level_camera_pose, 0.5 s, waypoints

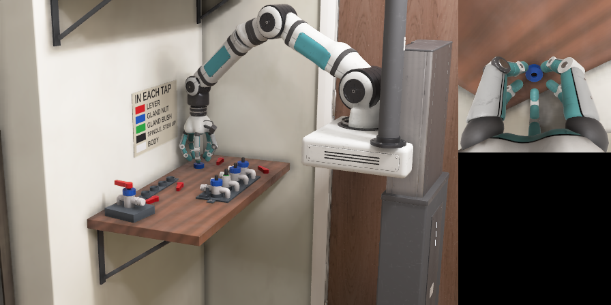R -105 625 2339, 0 100 0, -93 0 37, 47, tips 0 -31 147, 30 -10 147, 18 25 146, -19 25 146, -30 -9 147. Base. Camera 666, 0 25 97, 100 0 0
R474656835500600500407500537047t500500500i500500500m500500500r500500500l500500500 B500500500

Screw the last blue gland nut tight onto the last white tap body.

R474662835500600500407500537047i500499500m501500500r500500501
